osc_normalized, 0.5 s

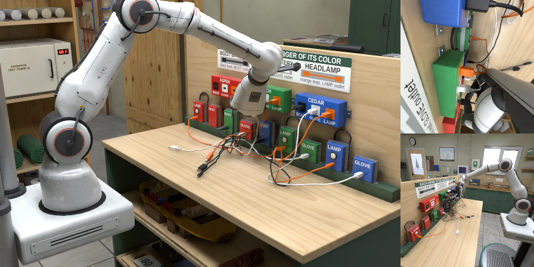R 743 98 204, 44 89 -11, -17 -4 -98, 0, tips 20 52 154, 26 78 158, 9 64 89, -14 61 79, -31 59 72. Base. Camera -312 -1111 570, 55 78 -30, 81 -58 -2

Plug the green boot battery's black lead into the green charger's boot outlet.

[0.044, 0.006, -0.003, 0.000, 0.000, 0.000, 1.00, 0.000, 0.000, 0.000, 0.000, 0.000, 0.000, 0.000, 0.000, 0.000, 0.000, 0.000, 0.000, 0.000, 0.000, 0.000, 0.000, 0.000, 0.000]
